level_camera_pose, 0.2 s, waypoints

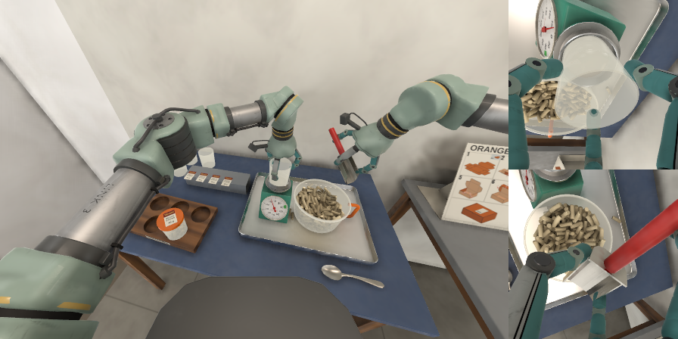R 270 322 423, -30 88 36, 83 6 55, 88, tips 0 -11 147, 67 41 145, -54 42 145. L 91 388 463, 7 98 16, -60 -9 80, 71, tips 0 43 146, 38 -21 146, -38 -21 146. Base. Head 0 40. Camera 1369, 0 65 76, 100 0 0
R568581356470588536583506555088t500500500i500500500m500500500 L523597366507598516440491580071t500500500i500500500m500500500 B500500500 E500500

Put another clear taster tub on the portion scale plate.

R568581356470588536583506555074t500522486i499490502m505479502 L523597366507599516440491580056t500494499i493505499m506505499
